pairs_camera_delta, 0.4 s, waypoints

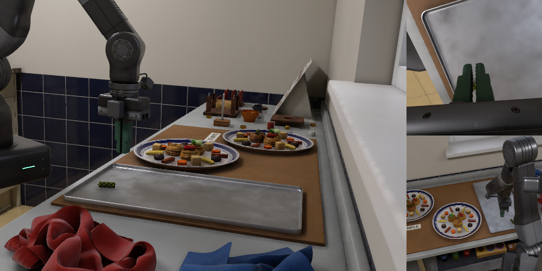R -186 28 1025, -6 97 22, 92 14 -37, 4. Base. Camera 356, 6 -97 -22

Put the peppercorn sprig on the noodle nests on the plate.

position x=-25 y=+33 z=-59 rotation rx=+1.7 ry=-21.9 rz=-5.3 grip=+40 | base forward=+0 left=+0 turn_left=+0.0
